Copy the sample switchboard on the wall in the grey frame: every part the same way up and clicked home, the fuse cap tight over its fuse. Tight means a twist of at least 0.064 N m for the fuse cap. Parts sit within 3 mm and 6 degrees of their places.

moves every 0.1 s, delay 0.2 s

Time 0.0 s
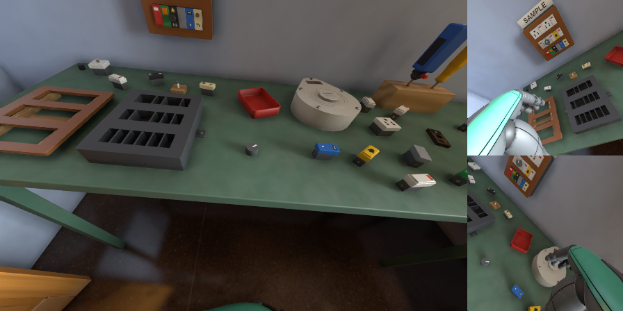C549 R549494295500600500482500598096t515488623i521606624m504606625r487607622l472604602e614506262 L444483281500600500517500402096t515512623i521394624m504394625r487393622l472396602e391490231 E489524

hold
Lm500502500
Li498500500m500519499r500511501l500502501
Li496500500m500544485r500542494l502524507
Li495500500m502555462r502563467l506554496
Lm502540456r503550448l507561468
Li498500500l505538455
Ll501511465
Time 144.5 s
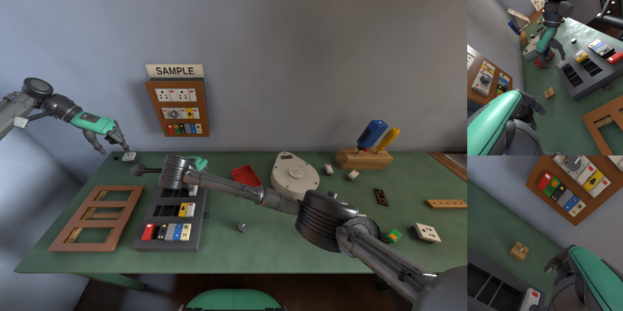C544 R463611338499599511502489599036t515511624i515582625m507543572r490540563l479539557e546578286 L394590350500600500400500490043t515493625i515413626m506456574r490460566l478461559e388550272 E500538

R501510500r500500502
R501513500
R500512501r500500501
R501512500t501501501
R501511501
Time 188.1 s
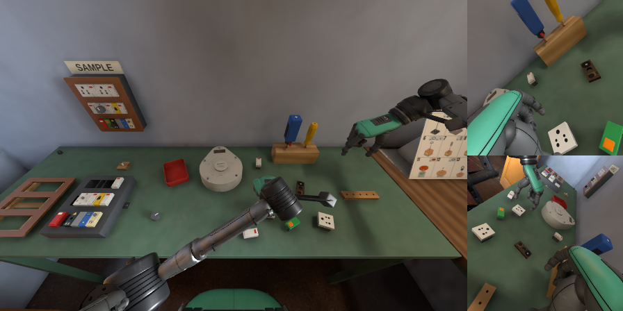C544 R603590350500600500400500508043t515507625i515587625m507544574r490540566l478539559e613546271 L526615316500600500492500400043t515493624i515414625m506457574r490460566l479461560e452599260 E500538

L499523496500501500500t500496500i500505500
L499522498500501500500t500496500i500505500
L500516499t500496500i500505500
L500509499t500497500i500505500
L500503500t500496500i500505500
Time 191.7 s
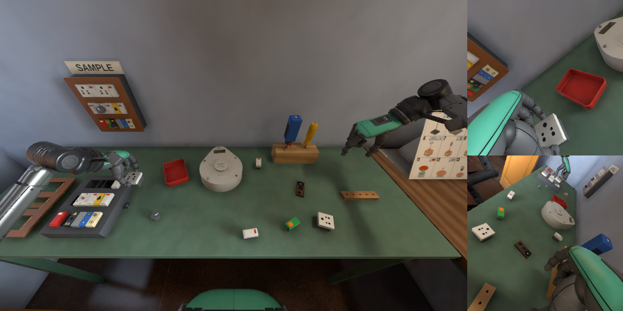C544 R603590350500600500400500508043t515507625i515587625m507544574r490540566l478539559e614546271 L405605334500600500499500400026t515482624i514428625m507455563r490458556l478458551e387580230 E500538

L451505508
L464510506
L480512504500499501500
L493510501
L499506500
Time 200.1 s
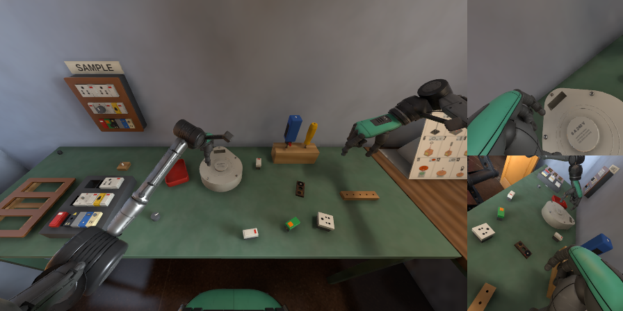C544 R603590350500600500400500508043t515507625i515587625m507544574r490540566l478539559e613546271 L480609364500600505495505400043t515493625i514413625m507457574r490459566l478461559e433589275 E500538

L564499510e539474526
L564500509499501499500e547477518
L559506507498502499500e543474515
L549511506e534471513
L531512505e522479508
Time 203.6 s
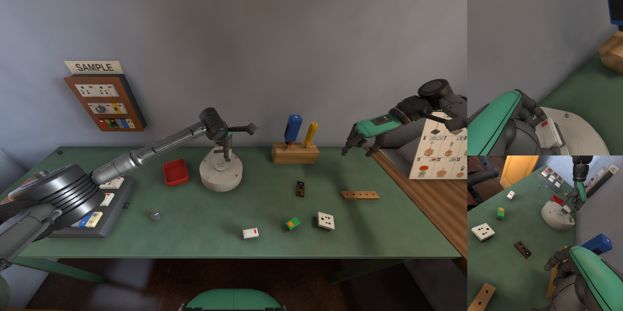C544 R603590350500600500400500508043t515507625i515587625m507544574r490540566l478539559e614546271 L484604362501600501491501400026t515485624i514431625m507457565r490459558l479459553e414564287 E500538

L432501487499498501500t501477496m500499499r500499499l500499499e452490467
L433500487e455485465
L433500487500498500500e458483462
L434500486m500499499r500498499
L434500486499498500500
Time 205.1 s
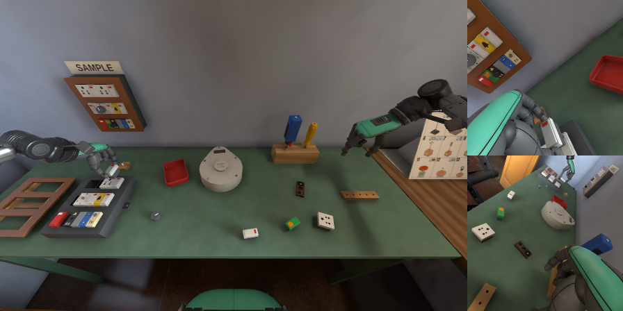C544 R603590350500600500400500508043t515507625i515587625m507544574r490540566l478539559e613546271 L380605340500600500500500400027t515485624i514431625m507455562r490457556l478458551e371537235 E500538

L477512495
L491511498
L498506499
hold
hold
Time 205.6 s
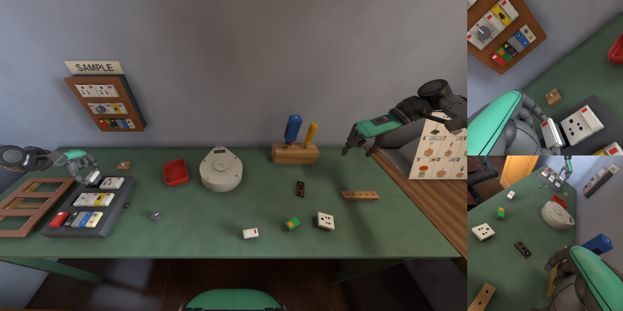C544 R603590350500600500400500508043t515507625i515587625m507544574r490540566l478539559e614546271 L369610338500600500500500400027t515485624i514431625m507455562r490457556l478458551e371537234 E500538

hold
L501502502
L502505503
L501508502500501500500
L500508500
L500508500
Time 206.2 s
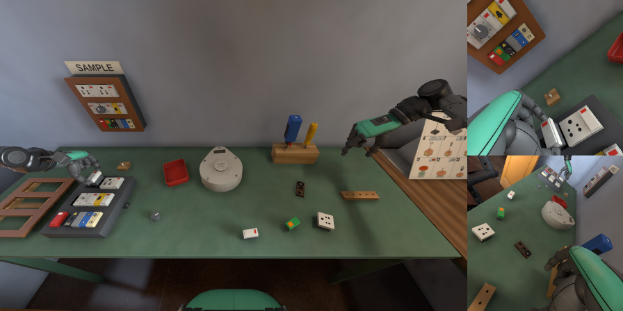C544 R603590350500600500400500508043t515507625i515587625m507544574r490540566l478539559e613546271 L369611338500600500500500400027t515485624i514431625m507455562r490457556l478458551e371538235 E500538

L501507500
L500506500
L499504500
L500504500
L500505499
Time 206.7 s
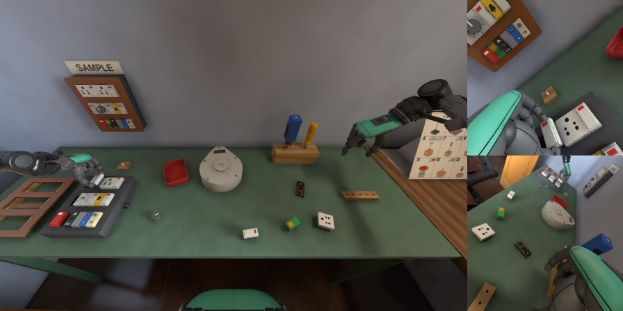C544 R603590350500600500400500508043t515507625i515587625m507544574r490540566l478539559e613546271 L369615339500600500499500400027t515485624i514431625m507455562r490457556l478458551e372539236 E500538

hold
L500501500
hold
hold
L500503500t501482497i503517496
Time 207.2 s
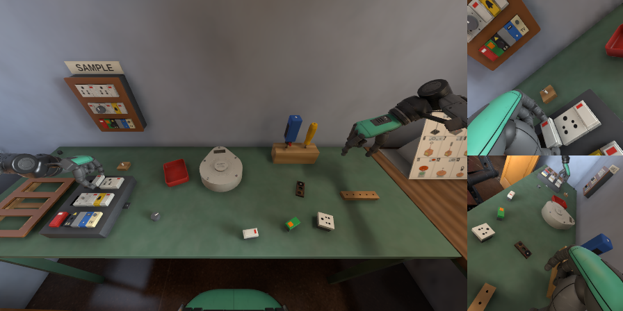C544 R603590350500600500400500508043t515507625i515587625m507544574r490540566l478539559e614546271 L369616338500600500499500400027t515485624i514431625m507455562r490457556l478458551e372540236 E500538

L500507500500499500500t500494499i501506499
L501507500t500501500i500499500
L501504500t500501500i500499500
L500497500t500502500i500498500
L500489501t500502500i500498500
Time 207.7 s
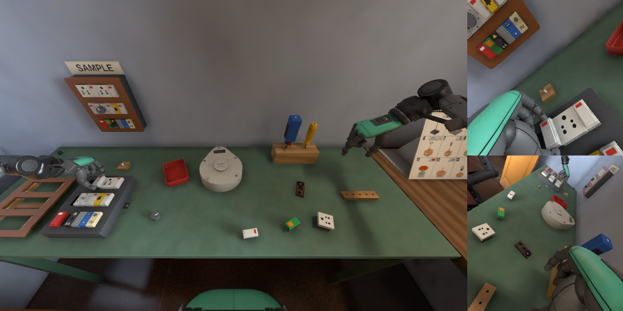C544 R603590350500600500400500508043t515507625i515587625m507544574r490540566l478539559e613546271 L369618339500600499500499400030t514487624i514429625m507455562r490457556l478458551e372541237 E500538

L500482506503500500500t501505500i500493500m500501502r500501501l500501501
L500481511506501500500t501505500i500490500m500501506r500501502l500500503
L500487515509501500500t500503500r500502506l501502505
L500495517509500500500t500499500m500500506r500501504l500501503
L500501512506500500500t500496500m500500506r500502506l501502505
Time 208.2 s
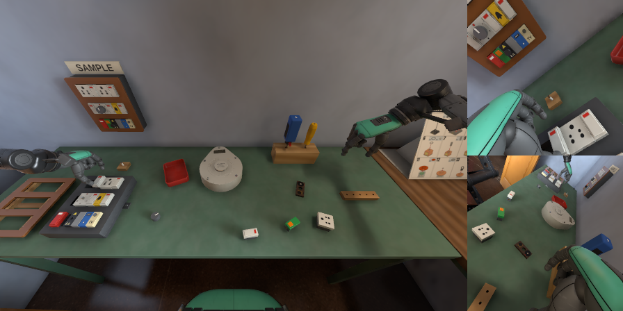C544 R603590350500600500400500508043t515507625i515587625m507544574r490540566l478539559e613546271 L369611343500600507499507400039t515492624i514419625m507456567r490458558l478459554e372539236 E500538

L500504506503500500500r500501505
L500506501m499500503
L500509499l500500501
L500510499m500500501r500500501l500500501
L500512500
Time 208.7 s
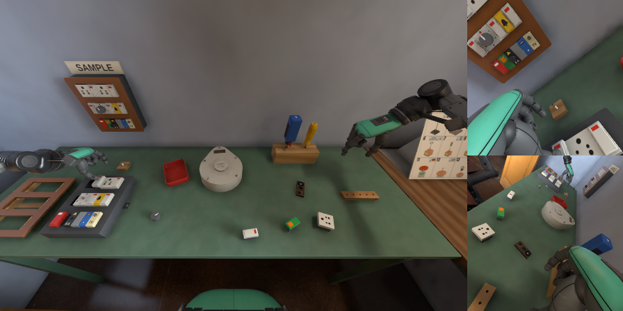C544 R603590350500600500400500508043t515507625i515587625m507544574r490540566l478539559e613546271 L369613347499599513499513401036t515488624i514418625m506456573r490460565l479461559e372541238 E500538

L500512500500500500500
L500512499
hold
hold
L500504499t501502501i501497500
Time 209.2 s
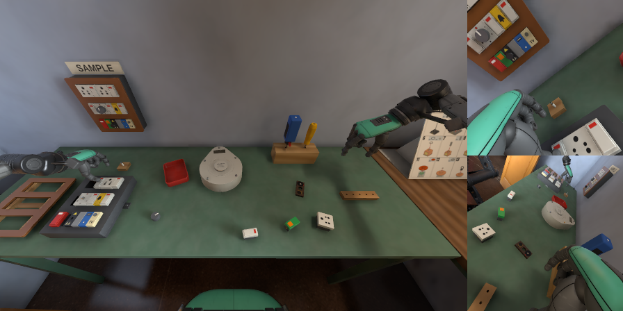C544 R603590350500600500400500508043t515507625i515587625m507544574r490540566l478539559e613546271 L369615347499599513500513401036t515489624i514418625m506456574r490460566l479461560e372543238 E500538

L501498499t501505501i501495500
L504485498501501500500t501506501
L510471496501503500500t501506500i500498500
L523464491500507500500t500501500
L538467485499511500500
L551479481499515500500
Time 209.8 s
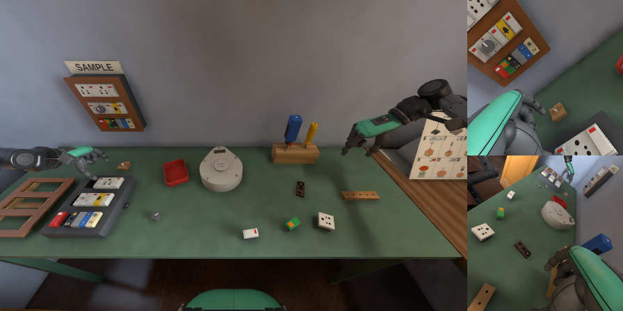C544 R603590350500600500400500508043t515507625i515587625m507544574r490540566l478539559e614546271 L374606345500599513495513401045t516494625i515414625m506456574r490460566l479461560e371537234 E500538

L558490478498517500500
L562497477498518500500
L562499476498518500500
L562500476498518500500
L562500476498518500500
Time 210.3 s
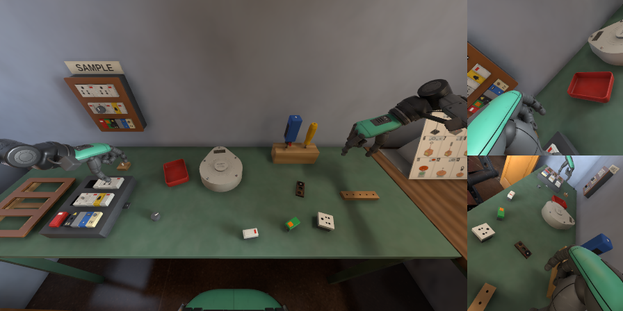C544 R603590350500600500400500508043t515507625i515587625m507544574r490540566l478539559e614546271 L404600334502599510466510406044t515494625i515414625m506456574r490460566l479461560e371531230 E500538

L563500476498519500500
L563499477498519500500
L562500477498518500500
L562500476498518500500
L561499476499518501500e506523525
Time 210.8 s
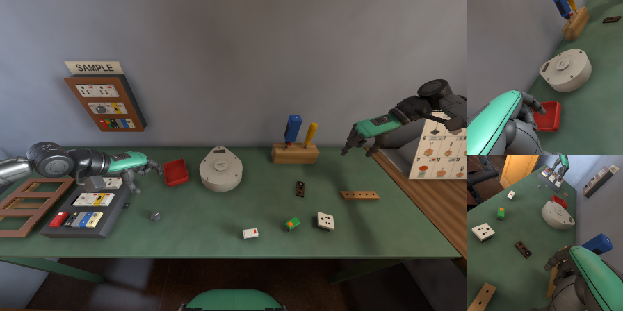C544 R603590350500600500400500508043t515507625i515587625m507544574r490540566l478539559e613546271 L437600322504600506438507422044t515494625i515414625m506456574r490460566l479461560e371537235 E500538

L561499477499518501500e508523530
L562499477499518501500e513528535
L562500476499518501500
L561500476499517501500
L561502477499517501500
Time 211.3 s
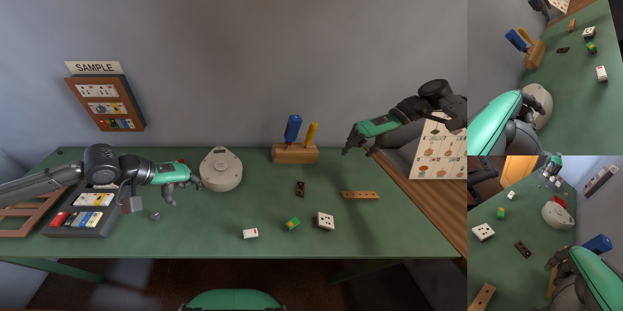C544 R603590350500600500400500508043t515507625i515587625m507544574r490540566l478539559e614546271 L469600310503600503416504446044t515494625i515414625m506456574r490460566l479461560e377551251 E500538

L562510477499518501500
L561519477499518501500
L555526479500516501500
L546528482500513501500
L529522488500508500500
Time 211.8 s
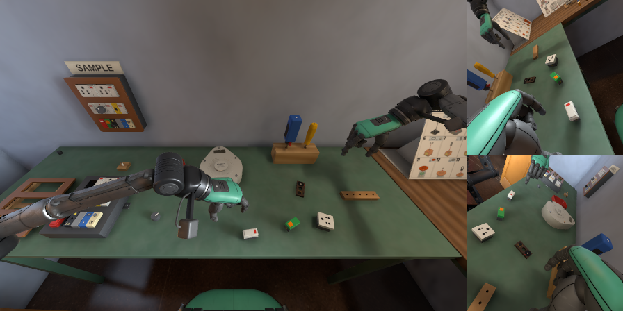C544 R603590350500600500400500508043t515507625i515587625m507544574r490540566l478539559e613546271 L501607299501600500403500475044t515494625i515414625m506456574r490460566l479461560e397569271 E500538

L515513494500504499500
L505505498
hold
hold
hold
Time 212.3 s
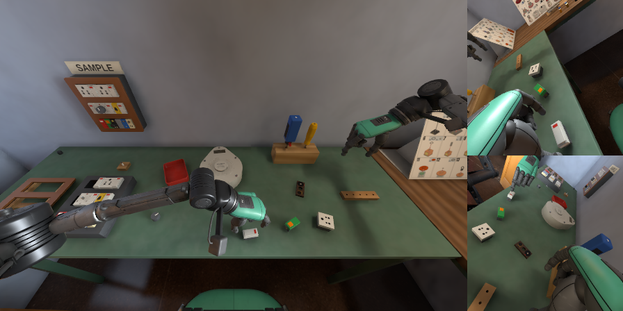C544 R603590350500600500400500508043t515507625i515587625m507544574r490540566l478539559e614546271 L509614296500600500402500483044t515494625i515414625m506456574r490460566l479461560e404574274 E500538

hold
L501510500501501500500i500503500e501500501
L502520501501502501500t500498499i500505500
L502525501500502501500i500505500
L502523500t500497500i500505500
L501516500t500495500i500505500
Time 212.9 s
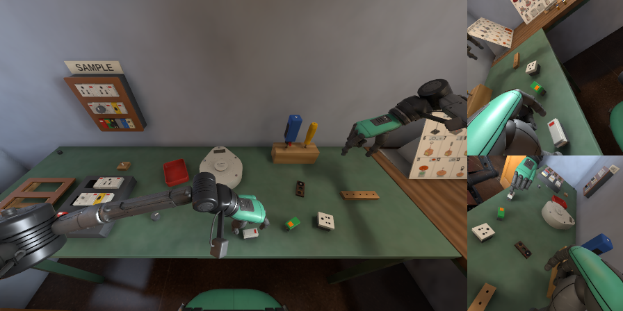C544 R603590350500600500400500508043t515507625i515587625m507544574r490540566l478539559e614546271 L510620296500600500401500485040t516492624i515418625m506456574r490460566l479461560e405575274 E500538

L500508500i500505500
L500503500t500496500i500505500
Lt500496500i500505500
Lt500496500i500505500
Lt500496500i500505500
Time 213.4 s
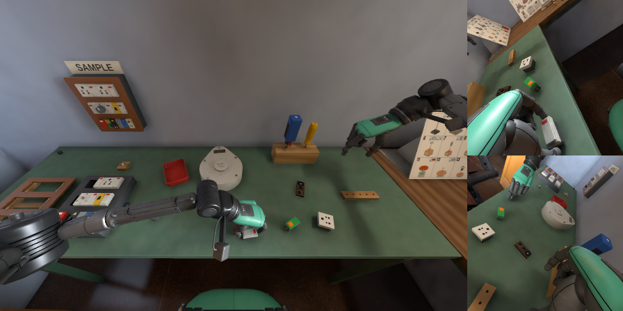C544 R603589350500600500400500508043t515507625i515587625m507544574r490540566l478539559e614546271 L510625296500600500401500485030t515486624i515425625m506456574r490460566l479461560e406577273 E500538

Lt499500500i500501500
Lt500492499i500508498m500500499r500500499l500500499
L499497500t501484497i502516496m500500497r500500497l501500497
L499492500t502477495i503521494
L498479500t502478496m500500497r500500497l501499497
L495468500500499500500t501478495i502522494m500500497r500500497l501500497
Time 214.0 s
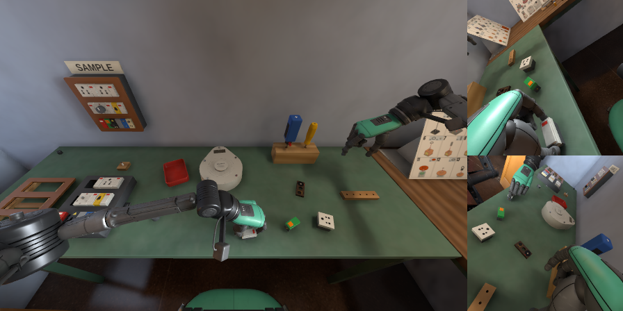C544 R603590350500600500400500508043t515507625i515587625m507544574r490540566l478539559e613546271 L510624296500600500401500485026t515483624i515429625m507456572r490460564l479461558e405576273 E500538

L483461502500496500500t502478496m500500497r500500497
L469461505500492500500m500500497r500500497l500500498
L453470508500488500500
L442482510499484500500m500500497r500499497l500499498
L436493510499483500500
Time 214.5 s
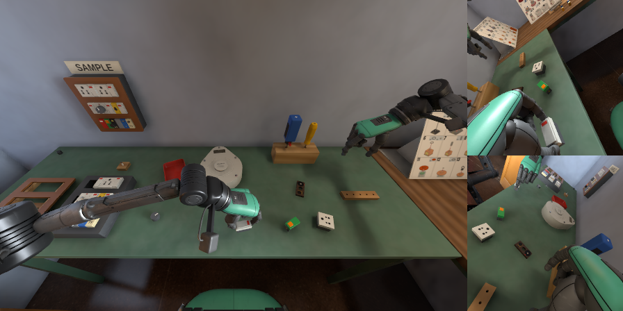C544 R603590350500600500400500508043t515507625i515587625m507544574r490540566l478539559e613546271 L501607298500600501403500477025t515483624i514429625m507456567r491460560l479461554e394567270 E500538

L435498511499482500500t501478495m500500497l500499498
L435500511500482500500
L435500512500482500500m500499498r499499499l500499499
L435501511499483501500
L435501512499483501500
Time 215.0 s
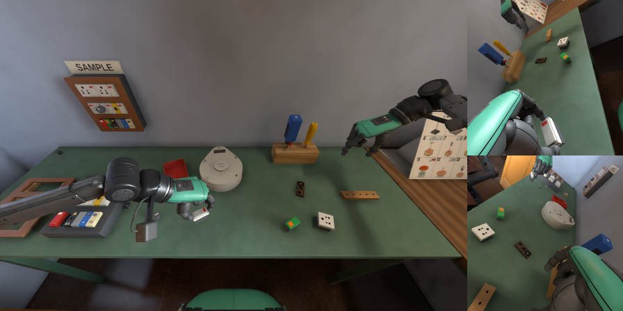C544 R603589350500600500400500508043t515507625i515587625m507544574r490540566l478539559e614546271 L468604303501600501415501448025t515483624i514429625m507456564r491459557l479459551e374547244 E500538

L435500511500482500500r500498499l500499500
L435500511500482500500
L435500511500482500500e502472471
L435500512500482500500
L434500512500483501500
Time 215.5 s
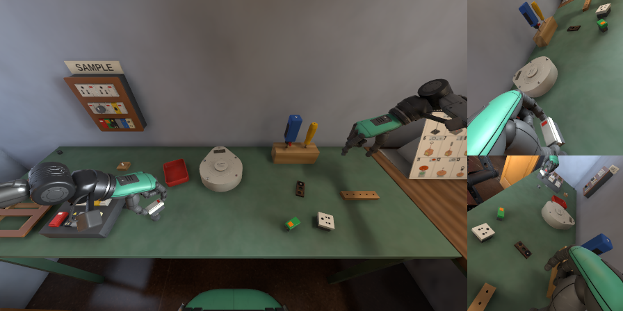C544 R603589350500600500400500508043t515507625i515587625m507544574r490540566l478539559e614546271 L433604308500600500435501424026t515483624i514429625m507455563r490457556l478458551e371527225 E500538

L435501511499483501500
L435500511500482500500
L435499511500482500500t500478495
L435500511500483501500
L436500512500483501500
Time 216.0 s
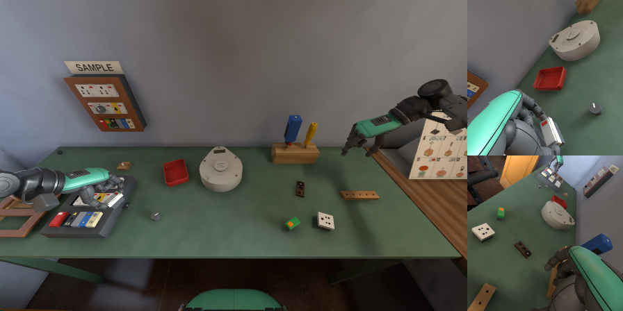C544 R603590350500600500400500508043t515507625i515587625m507544574r490540566l478539559e613546271 L399604313501600500463501407026t515483624i514429625m507455563r490457556l478458551e373520217 E500538

L436500511500482500500
L439501510500483500500
L449506508500486501500
L463511506500490501500
L479513504500494501500
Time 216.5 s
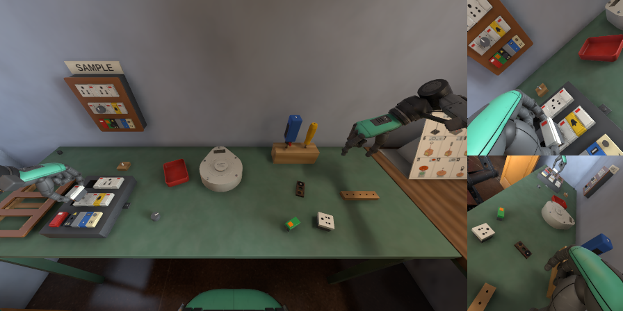C544 R603590350500600500400500508043t515507625i515587625m507544574r490540566l478539559e614546271 L366604318501600500493500400026t514483624i514429625m507455563r490457556l478458551e372523219 E500538

L492511502
L498506500
hold
hold
hold
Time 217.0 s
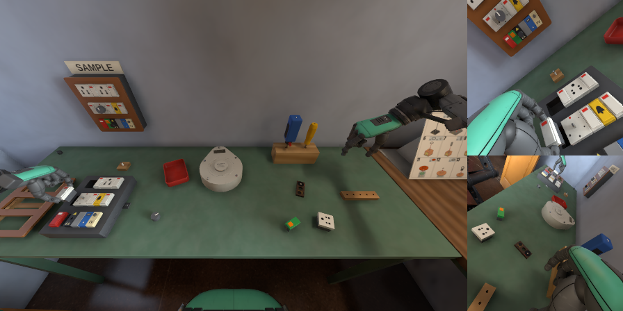C544 R603590350500600500400500508043t515507625i515587625m507544574r490540566l478539559e614546271 L358609320500600500501500400026t514483624i514429625m507455563r490457556l478458551e372525222 E500538

L502502501
L504504501499500501500
L504507501
L502508500
L500508499
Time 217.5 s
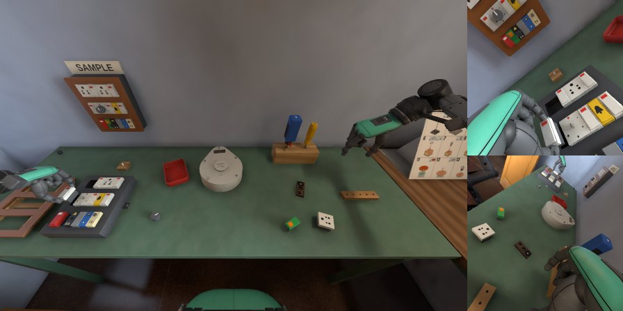C544 R603590350500600500400500508043t515507625i515587625m507544574r490540566l478539559e614546271 L359611320499600500500500400026t514483624i514429625m507455563r490457556l478458551e372526223 E500538

L500506499
L500505500
L500504501
L500505500
L500505500
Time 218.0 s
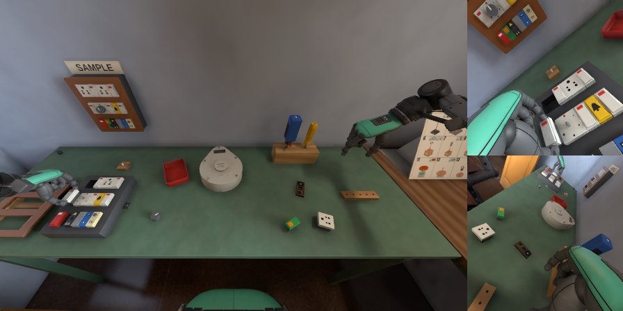C544 R603590350500600500400500508043t515507625i515587625m507544574r490540566l478539559e614546271 L359614320499600500500500400026t514483624i514429625m507455563r490457556l478458551e371527224 E500538

L500504499
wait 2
L500499500
L500500500t501484497i503517496
L500504500499499500500t500494499i501506499
L500508500t500501500i500499500
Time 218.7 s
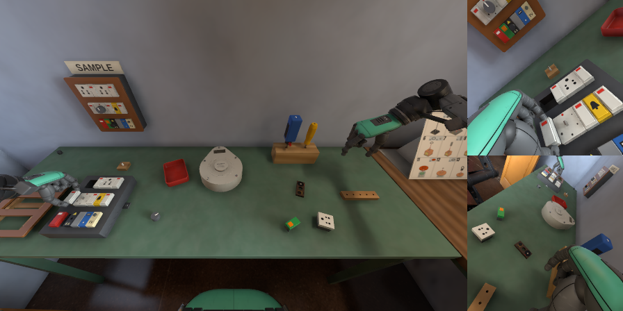C544 R603590350500600500400500508043t515507625i515587625m507544574r490540566l478539559e614546271 L359616320499600500500500400026t514483624i514429625m507455563r490457556l478458551e371528224 E500538

L500507499500499500500t500501500i500499500
Lt500502500i500498500
L500496500t500502500i500499500
L500488502t500505500i500494500m500500502r500501501l500501501
L499482507503500500500t501504500i500492500m500501506r500501502l500500503
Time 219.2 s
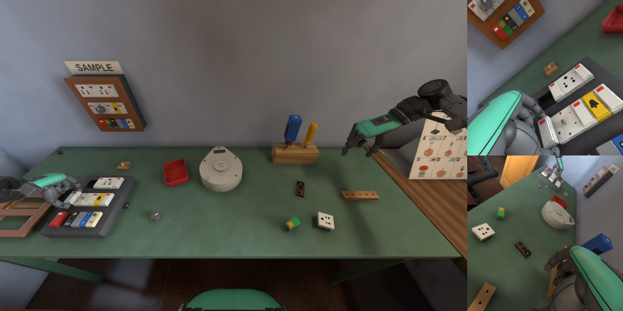C544 R603590350500600500400500508043t515507625i515587625m507544574r490540566l478539559e614546271 L359618320499600499502499400030t514485624i514425625m507455563r490457556l478458551e371528225 E500538

L499481511506501500500t501502500i500494500r500502506l500501504
L499487516509501500500i501498500m500500506r500501504l501502506
L499495519509501500500m500500506r500501506
L500501514506500500500r500501505l500500502
L500504506503500500500r500501503l500500502
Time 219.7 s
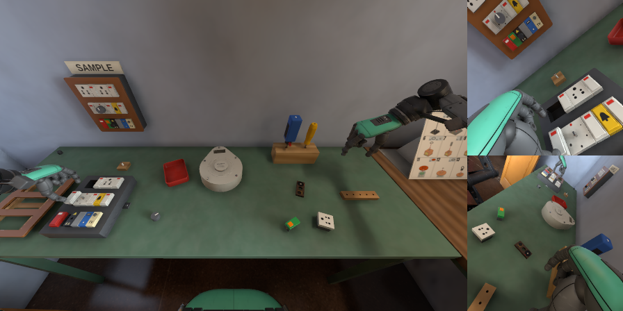C544 R603590350500600500400500508043t515507625i515587625m507544574r490540566l478539559e613546271 L358611326499600509501509400036t515489624i515418625m507456570r490459561l478460557e371529225 E500538

L500507501r500500502
L500509500
L500512499
L500515499l500501500
L500512500t501499501
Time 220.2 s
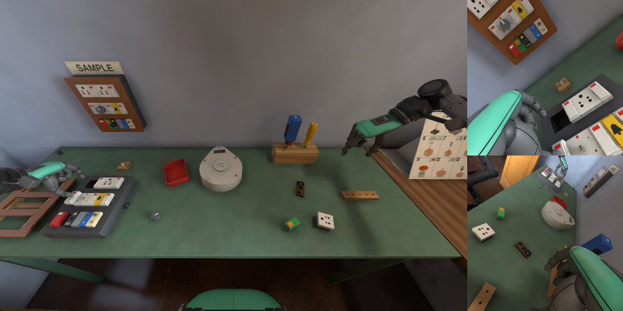C544 R603590350500600500400500508043t515507625i515587625m507544574r490540566l478539559e613546271 L358613329498599512500512401037t514489624i515418625m507456574r490460566l478460559e371531227 E500538

L501511500t501499501
L501508500
hold
hold
R499499496500497500500 L501502500
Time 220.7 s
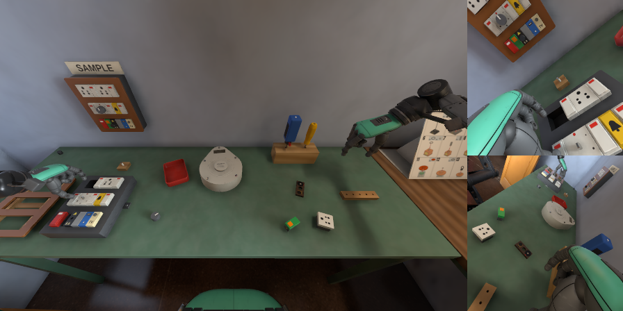C544 R603590350500600500400500508043t515507625i515587625m507544574r490540566l478539559e613546271 L358615329498599512500512401036t514488624i515418625m507456574r490460566l478461559e371531227 E500538

R499498489500492500500 L501496500
R499498473500482500500 L501482500
R500499457499472500500 L500468500
R501499448499466501500 L500470499501500500500t500501500
R500499449499467501500 L501481499
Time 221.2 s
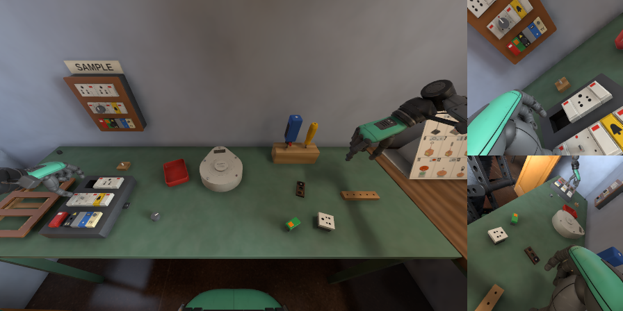C544 R603589337501600501402501478043t515507625i515587625m507544574r490540566l478539559e617546265 L358607329498599513500513401035t515488625i515418625m507456574r490460566l478461559e371528224 E500538

R500499464499476501500
R499499480498486501500 L499498501
R499500492
R500501498499498500500
hold
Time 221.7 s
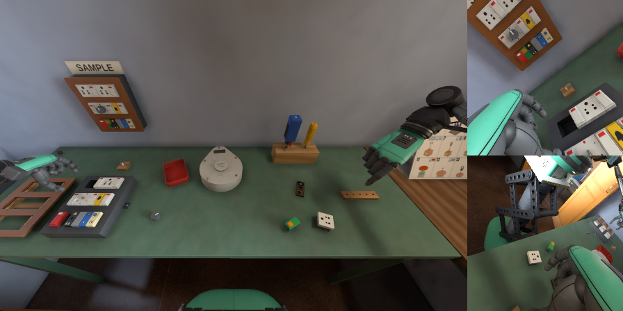C544 R603589324500600500414500450043t515507625i515587625m507544574r490540566l478539559e622545257 L358604329499599513500513401036t515488625i515418625m507456574r490460566l478461559e372527223 E500538

hold
hold
B499497500
B498493500
B496488500
R502500499 B494483500
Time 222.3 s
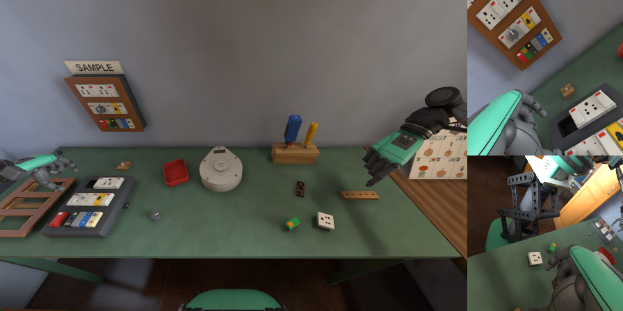C544 R604589324501600500414501449043t515507625i515587625m507544574r490540566l478539559e622545257 L359604329499599513500513401036t515488625i515418625m507456574r490460566l478461559e373527223 E500538

L502498499 B493478500
B492473500
B490469500
B488465500
B487461500
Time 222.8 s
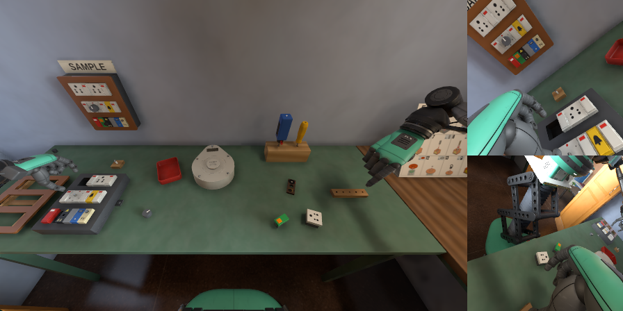C544 R604589324501600500414501449043t515507625i515587625m507544574r490540566l478539559e623545257 L359604329499599513500513401036t515488625i515418625m507456574r490460566l478461559e374527222 E500538

B486457500
B485454500
B484451500
B483449500
B483447500
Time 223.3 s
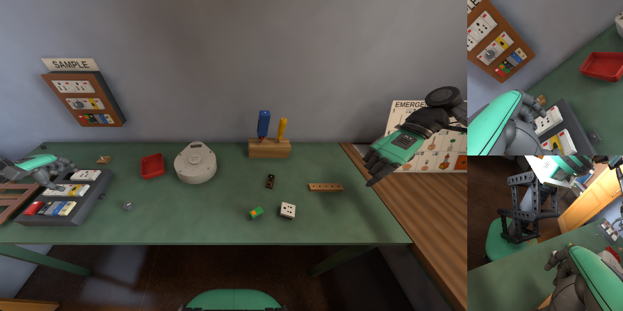C544 R603589324501600500414501449043t515507625i515587625m507544574r490540566l478539559e624545257 L358604329499599513500513401036t515488625i515418625m507456574r490460566l478461559e374527222 E500538

B482446500
B482445500
B482444500
B482444501
B481445501
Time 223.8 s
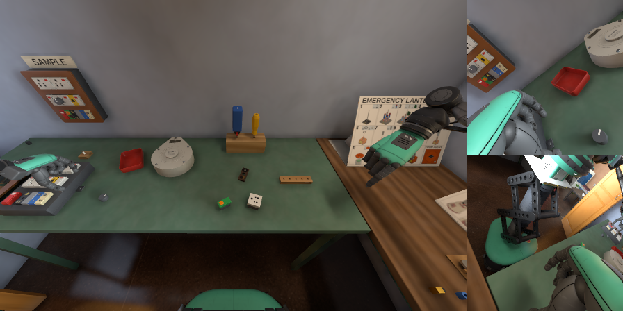C544 R603589324500600500414500449043t515507625i515587625m507544574r490540566l478539559e624545257 L358604329499599513500513401036t515488625i515418625m507456574r490460566l478461559e374527222 E500538

B482446500
B483447500
B484449500
B484451500
B485454500
